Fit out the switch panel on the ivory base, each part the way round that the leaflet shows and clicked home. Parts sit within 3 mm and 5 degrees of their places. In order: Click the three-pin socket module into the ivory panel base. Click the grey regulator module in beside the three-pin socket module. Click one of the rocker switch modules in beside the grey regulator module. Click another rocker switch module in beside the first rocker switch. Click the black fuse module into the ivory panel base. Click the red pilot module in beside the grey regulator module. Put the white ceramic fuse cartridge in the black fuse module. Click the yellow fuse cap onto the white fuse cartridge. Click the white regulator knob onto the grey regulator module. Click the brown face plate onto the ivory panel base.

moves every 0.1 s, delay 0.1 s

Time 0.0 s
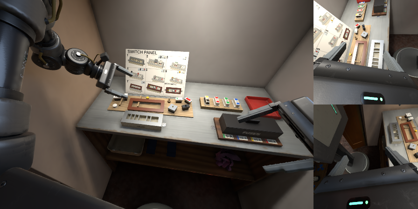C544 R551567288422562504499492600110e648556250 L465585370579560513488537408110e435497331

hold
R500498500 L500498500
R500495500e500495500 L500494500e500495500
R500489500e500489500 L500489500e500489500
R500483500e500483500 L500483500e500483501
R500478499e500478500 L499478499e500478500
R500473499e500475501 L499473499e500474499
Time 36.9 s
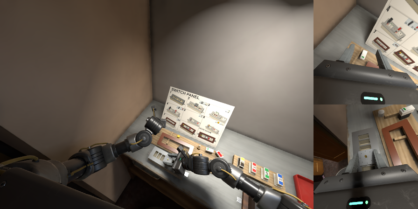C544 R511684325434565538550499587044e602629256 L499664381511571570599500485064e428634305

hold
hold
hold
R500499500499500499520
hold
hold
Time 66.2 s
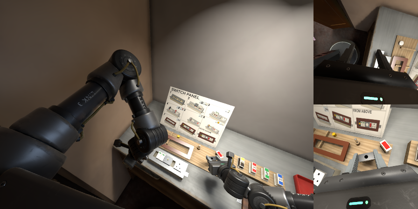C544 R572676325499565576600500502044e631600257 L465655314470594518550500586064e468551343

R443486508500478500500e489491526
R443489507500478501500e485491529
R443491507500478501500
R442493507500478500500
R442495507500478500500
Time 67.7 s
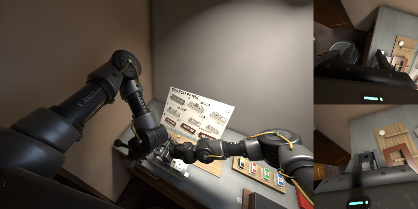C544 R494674335435565538551500586044e592594296 L465655314470594518550500586064e468551343

R498514499
R500508499
R500503500
hold
R500500500
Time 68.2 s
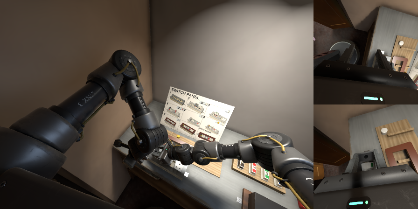C544 R494678335435565538550499586044e590597296 L465655314470594518550500586064e468551343

hold
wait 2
R500501500499500501500
R499503500
R499505500
R499505499
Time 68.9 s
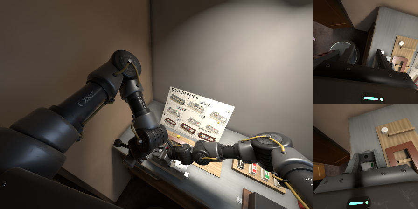C544 R493679335434565538550501586044e590597295 L465655314470594518550500586064e468551343

R501506500
R501506500
R500507500
R499506500
R500506500
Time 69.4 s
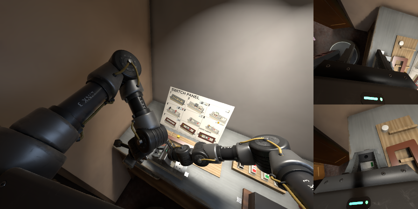C544 R493682334434565538550501586044e589600294 L465655314470594518550500586064e468551343

R500506500
R500506500
R500506500
R500506500
R500508500
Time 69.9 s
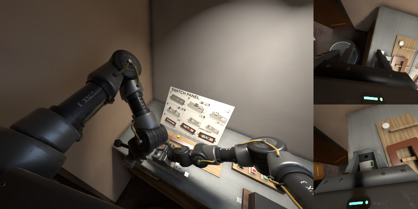C544 R493684335434565538550501586044e588601294 L465655314470594518550500586064e468551344

R500511500
R500513500
R500515500
R500517500
R500501502500500500500
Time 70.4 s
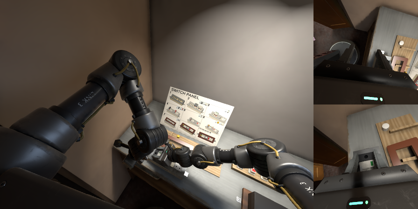C543 R493685336433563539550500586044e588603294 L465655314470593518550499586064e468552345

R500501501499500498500
hold
hold
hold
hold
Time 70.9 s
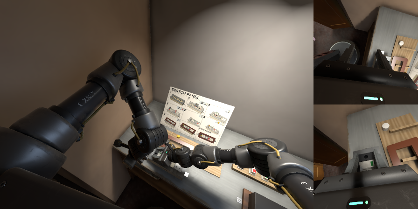C544 R493684335434564539550500586044e588602294 L465655314470594518550500586064e468551344

R500501501499500499500
R500500501
hold
hold
R500500500499500499520
hold
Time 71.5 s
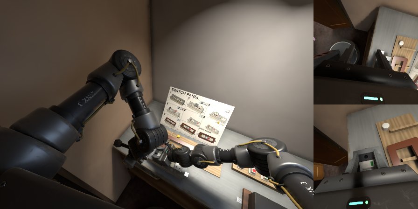C544 R493684335434565538550500586047e588602294 L465655314470594518550500586064e468551344

hold
hold
hold
hold
R500490500
R503479500500502500500
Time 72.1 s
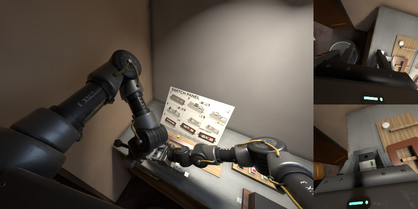C544 R494684334434565538550501586064e588602294 L465655314470594518550500586064e468551343

R516472501500507500500
R530472499499512500500
R539475499498517501500
R541480500497519501500
R540484501496520501500e529492487
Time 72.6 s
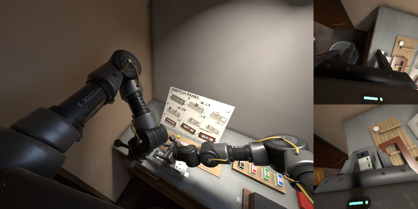C544 R503673334440566546562502578064e600595292 L465655314470594518550500586064e468551343

R539485502496520501500e526491488
R539485502496520501500e525490488
R539485502495520501500e524489489
R540484501495520501500e522487490
R540483501495520501500e519485492
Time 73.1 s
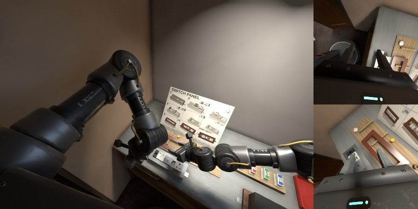C544 R523665335457569559585508552064e613591286 L465655314470594518550500586064e468551343

R540483502495520500500e517482495
R539483502495520500500e513480498
R539482502495521499500e509477502
R538482501495520498500
R538482502495520498500
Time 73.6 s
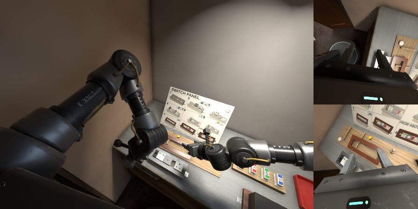C544 R544656335480574565598512516064e622580284 L465655314470594518550500586064e468551343

R538482502496521498500
R538482501497521497500
R538482501497521496500e483471522
R538483502497521495500e479467525
R539484502498521495500e475459525
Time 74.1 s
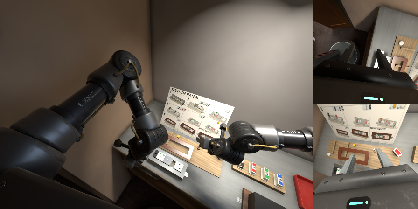C544 R561648335502577563598509486064e620570289 L465655314470594518550500586064e468552343

R539487501499521495500e473456523
R540491500500521495500e473458522
R540499500500522495500e471468519
R538508500500522495500e471481516
R533518499500522495500e469497517
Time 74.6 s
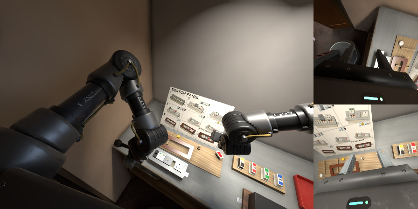C544 R580642336528577558588503453064e609552298 L465655314470594518550500586064e468552343

R526526499501521496500e467508518
R519531498501521496500e466520516
R514534498501521496500e470530513
R510535497501521497500e473537508
R507536497501521497500e475537506
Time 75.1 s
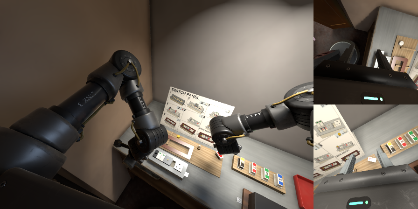C544 R593656335553573543563499422064e593560306 L465655314470594518550500586064e468551343

R505537496501520498500
R504537496501518499500
R503535497501515499500
R501532498501510499500
R500525499501506500500
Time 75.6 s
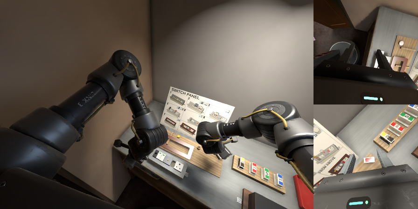C544 R595672334565571527538499408064e584575306 L465655314470594518550500586064e468551343

R500518499500503500500
R500510500
R500504499
hold
hold
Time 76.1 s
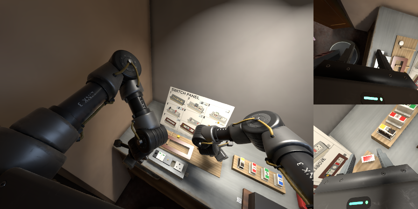C544 R595680333567571523533499405064e581582305 L465655314470594518550500586064e468551343

hold
R501508500501500500500
R501517499
R501520499501500500500
R500516500501500500460
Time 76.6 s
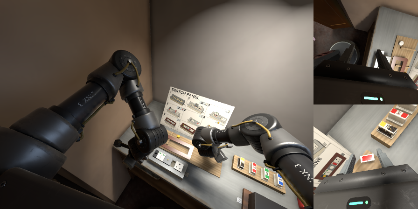C544 R595685333567570523533500405064e580586304 L465655314470594518550500586064e468551343

R500510500500500500460
R499505499500500500460
R500501500500500500460
R500500500500500500460
R500500500500500501490
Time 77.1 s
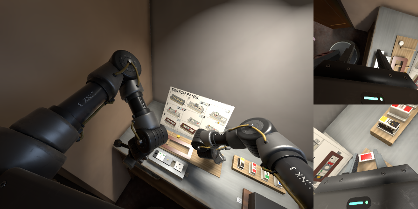C544 R595688333567570523533500405044e579589303 L465655314470594518550500586064e468551343

R500500500500500501490
R500500500500500500490
hold
hold
hold
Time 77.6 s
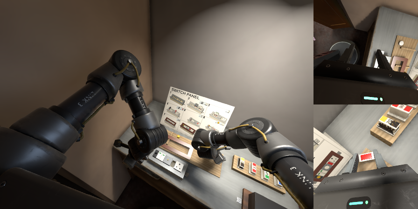C544 R595688333567570523533500405044e579589303 L465655314470594518550500586064e468551343

hold
R500489500500498500500
R499477501500496500500e509479506
R498469502500490501500e514470507
R497468502499485500500e517467506
R497469501499481500500e518467504
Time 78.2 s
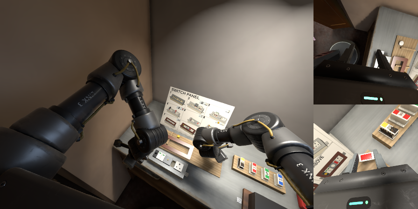C544 R595679333564571529541501409044e584578305 L465655314470594518550500586064e468551343

R495472501499480500500
R493474501499479501500
R489476501499479501500
R486478500499479501500e522480495
R483480499498480501500e523484493
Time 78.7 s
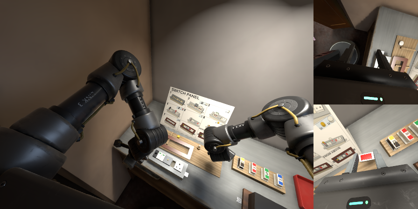C544 R592667334552572547567500426044e591567306 L465655314470594518550500586064e468552343

R479483498499480501500e528493490
R475487497499479501500e530501487
R473493497499479501500e532508484
R472497496499479502500e534511479
R471501496499479502500e537514476
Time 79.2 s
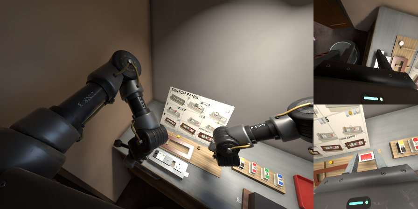C544 R581660333532574560589499454044e604564301 L465655314470594518550500586064e468552343

R470503495500479502500e537515474
R470505494500479502500e534515473
R470505494500479502500e530514474
R470505495501478502500e526515474
R470505495501478502500e521519475
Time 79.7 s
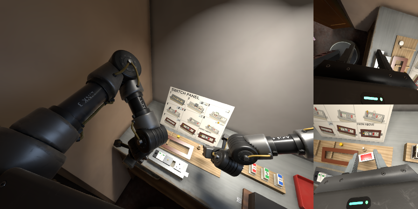C544 R565662331506575566600501490044e621573287 L465655314470594518550500586064e468551343

R471505495502479502500e517523476
R470506495502479502500e513525478
R470507494502478502500e508523482
R470507494502478501500e505522485
R471508493502479501500e501516491
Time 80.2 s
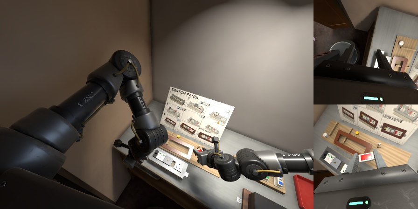C544 R552664329483574565597502523044e626582279 L465655314470594518550500586064e468552343

R471508493501479501500e497510498
R471507493501479501500e494504504
R472507493501479500500e492503507
R472507492501479500500e491501509
R472507492501479500500e489500511
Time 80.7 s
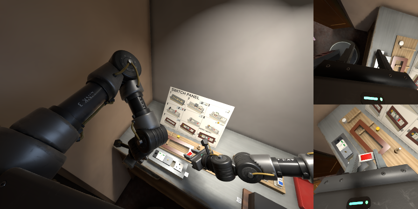C544 R538668326460572557583502555044e624586278 L465655314470594518550500586064e468552343

R472506492501479501500e487499513
R472506492501480500500e488503510
R473507492501481500500e488509506
R474508492501484500500
R480511494500489500500
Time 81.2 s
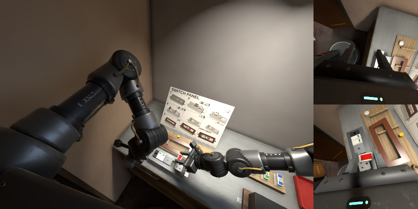C544 R525671322443571542560501580044e618588283 L465655314470594518550500586064e468551343

R486514495500494500500
R493515497500497500500
R498513499
R500508500
hold
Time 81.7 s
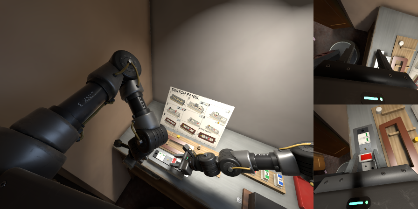C544 R519677320439571535550500587044e613593285 L465655314470594518550500586064e468552343

hold
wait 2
R499501499
R499503499
R500505499
R500505500
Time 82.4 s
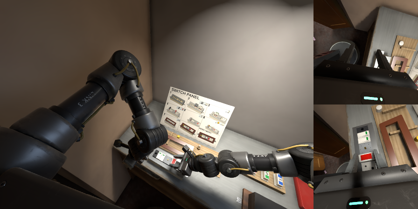C544 R518679320439571535550500587044e613594285 L465655314470594518550500586064e468552343

R500506500
R500506500
R500507500
R501507499
R501508499
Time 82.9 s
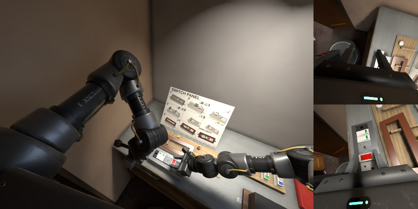C544 R518682320439571535550500587044e612596284 L465655314470594518550500586064e468552343

R501508499
R501508500
R501509500
R501510500
R501512499
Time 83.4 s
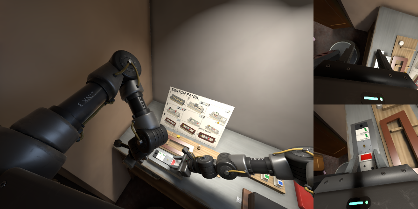C543 R518684321438570536550500587044e611598284 L465655314470594518550500586064e468552344

R501511499
R501512499
R501515499
R501517500
R500501501499500499500
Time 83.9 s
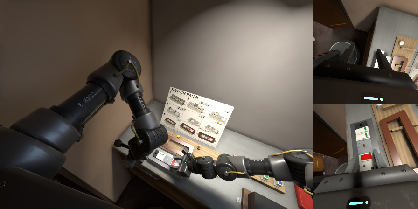C543 R518685321437569537550500587044e611599284 L465655314470593518550499586064e468552345

hold
R500500500499500498500
hold
hold
hold
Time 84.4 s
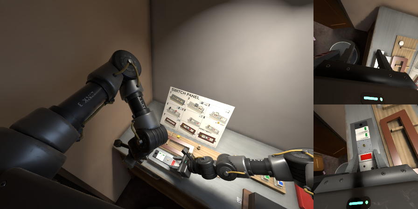C544 R518685320438570536550500587044e611599283 L465655314470594518550500586064e468551343

R501500499499500498500
hold
R501499499
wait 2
R500500499500500500500
hold
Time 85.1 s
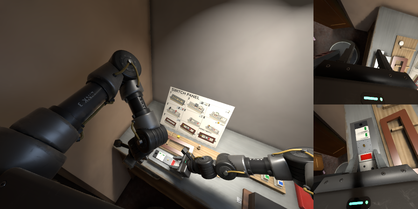C544 R518685320439570536550500587044e611598283 L465655314470594518550500586064e468552343

hold
hold
R500500500
hold
hold
hold
R500500500500500500520
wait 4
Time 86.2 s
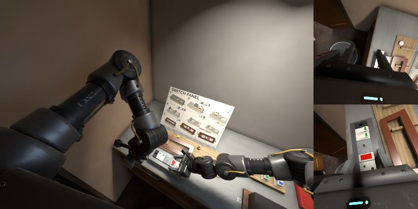C544 R518685320439570536550500587064e611598283 L465655314470594518550500586064e468552343

hold
R501489500
R505479502500502500500
R518473510500506500500
R532475518500511501500
R544480527501515502500
